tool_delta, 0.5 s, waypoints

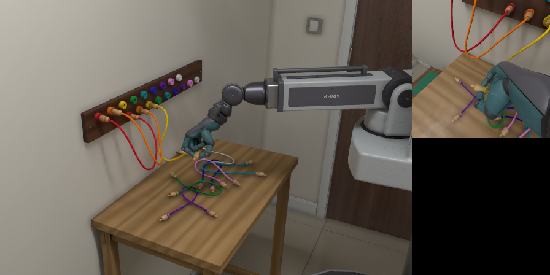R -21 620 1192, 1 89 -46, -92 19 34, 0, tips 16 36 105, 19 59 103, 7 32 70, -8 29 64, -17 31 56. Base. Camera 784, 0 42 91, 100 -1 0

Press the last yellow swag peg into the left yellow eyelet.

R539536455476516563500t506529476i508474476m500500500r500500499l501500501 B500500500
